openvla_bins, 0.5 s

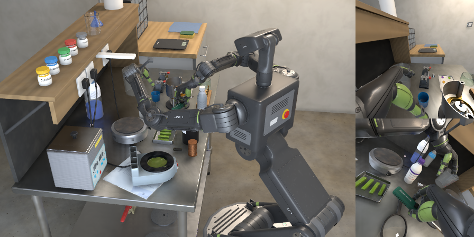R 26 -72 1971, -5 89 45, -94 -20 29, 2, tips 17 37 126, 22 75 128, 5 34 83, -15 69 123, -21 38 54. L -148 -212 2076, 48 45 75, 36 68 -64, 96, tips 15 12 123, 23 -105 124, 6 -107 125, -10 -41 66, -21 -39 60. Base. Camera 1873, -2 -85 -52

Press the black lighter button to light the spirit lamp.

132 95 114 96 68 113 0 128 128 128 128 128 128 128 128 128 128 128 128 128 128 128 128 128 128 128 128 128 255 128 128 128 128 128 128 128 128 128 128 128 128 128 128 128 128 128 128
